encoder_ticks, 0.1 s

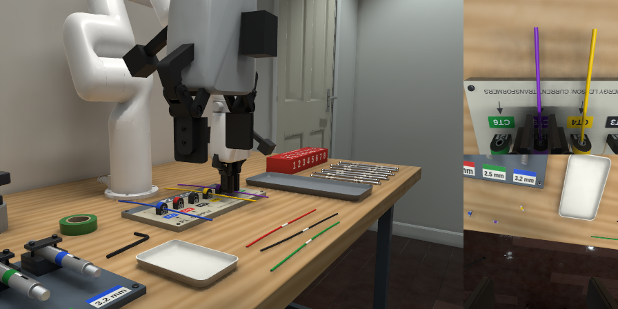R joints 27 13 8 107 -2 59 -145, 500 -38 987, 0 0 -100, 0 100 0, 89. L joints 19 -26 -40 173 -32 32 2, 299 380 847, 0 0 -100, -14 -99 0, 14. Camera 686 -372 1033, -45 88 -15, 89 45 0
2350,2199,2135,3269,2025,2725,399,89,2264,1749,1588,4011,1679,2415,2069,14

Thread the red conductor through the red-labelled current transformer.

2350,2200,2135,3269,2025,2725,398,89,2292,1701,1607,3986,1700,2484,2029,14
